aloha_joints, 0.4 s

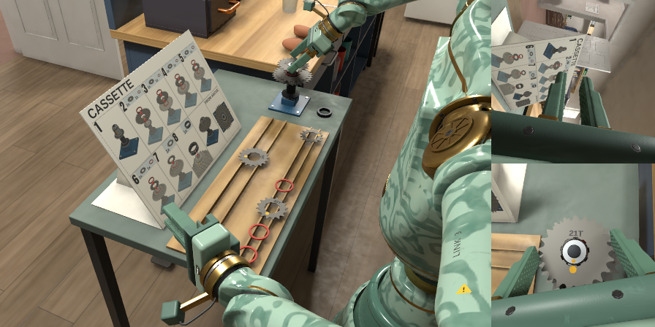R joints 109 85 -121 120 -131 43 24, 485 -375 147, 64 18 -75, 26 -97 -1, 86. L joints 43 99 -77 125 -89 -41 93, 439 354 229, 88 -47 -1, 0 -1 100, 17. Torso joints 367. Base. Camera 152 741 734, 30 -70 -64, -92 -40 1
[0.749, 1.722, -1.340, 2.183, -1.550, -0.719, 1.615, 0.16, 1.909, 1.476, -2.116, 2.089, -2.293, 0.742, 0.411, 0.78, 0.367, 0.000, 0.000, 0.000]

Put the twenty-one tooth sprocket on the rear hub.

[0.749, 1.722, -1.340, 2.183, -1.550, -0.719, 1.615, 0.16, 1.874, 1.463, -2.124, 2.077, -2.331, 0.704, 0.460, 0.75, 0.367, 0.000, 0.000, 0.000]
